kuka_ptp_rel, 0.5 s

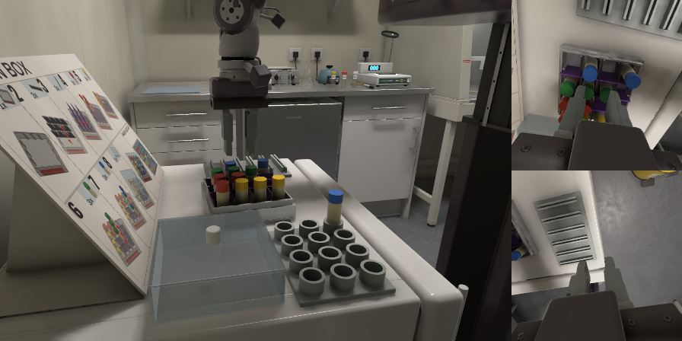R joints 3 36 33 89 0 22 -3, 450 -211 201, 0 0 -100, 1 -100 0, 22. L joints -22 64 24 64 -1 28 -64, 491 16 106, 0 0 -100, -100 -5 0, 31. Torso joints 878. Base. Camera 577 602 276, -18 -92 -34, -98 20 0

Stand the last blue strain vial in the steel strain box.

R: PTP_REL {A1 0.04, A2 0.08, A3 -0.03, A4 -0.08, A5 0.03, A6 0.05, A7 -0.07}
L: PTP_REL {A1 11.09, A2 -15.11, A3 13.68, A4 21.01, A5 -1.67, A6 -19.76, A7 -11.33}
